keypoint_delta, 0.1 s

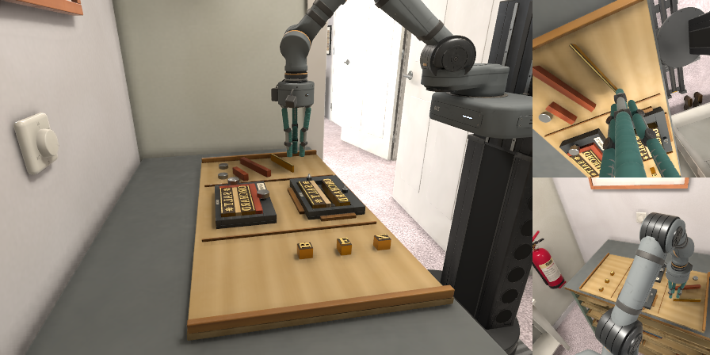R 78 300 964, 0 100 0, 87 0 50, 26. Base. Camera 1182, -1 37 93, 100 3 0

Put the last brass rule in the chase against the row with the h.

R477515545498500502500500499 B500500500
